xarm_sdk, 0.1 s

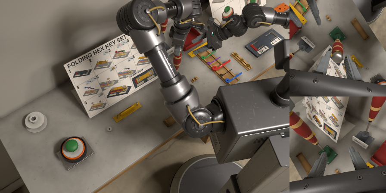R 526 101 218, 14 74 -66, 98 -18 0, 55. L 457 206 307, 0 0 -100, -88 48 0, 36. Camera -362 518 1359, 50 -10 -86, -19 -98 0
right.set_servo_cartesian([526.2, 101.5, 218.4, 179.9, -49.0, 79.5])
right.set_gripper_position(426)
left.set_servo_cartesian([457.3, 206.5, 307.5, 179.9, 0.0, -118.6])
left.set_gripper_position(277)

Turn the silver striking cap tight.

right.set_servo_cartesian([526.2, 101.7, 218.4, 180.0, -49.0, 79.5])
left.set_servo_cartesian([457.4, 206.5, 307.3, 180.4, 0.0, -89.1])
